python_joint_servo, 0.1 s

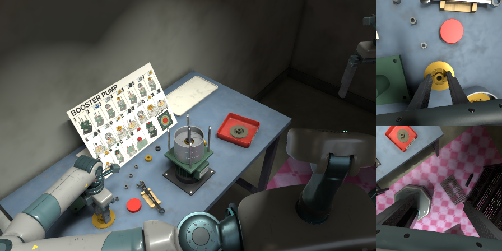R joints 147 55 -114 107 -53 104 -130, 455 -344 419, 1 0 -100, 0 -100 0, 128. L joints 114 94 -125 124 -98 81 -17, 379 521 22, 0 0 -100, -76 -65 0, 37. Torso joints 618. Base. Camera -313 318 1088, 71 -10 -69, -14 -99 0
right.servo_j([2.570, 0.964, -1.985, 1.874, -0.932, 1.822, -2.266])
right.gripper.move(0.128)
left.servo_j([1.986, 1.632, -2.190, 2.169, -1.709, 1.411, -0.302])
left.gripper.move(0.037)
torso.move(0.618)
base.move(0.000, 0.000, 0.000)

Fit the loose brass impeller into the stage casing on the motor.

left.servo_j([1.987, 1.632, -2.189, 2.170, -1.708, 1.413, -0.301])
left.gripper.move(0.000)
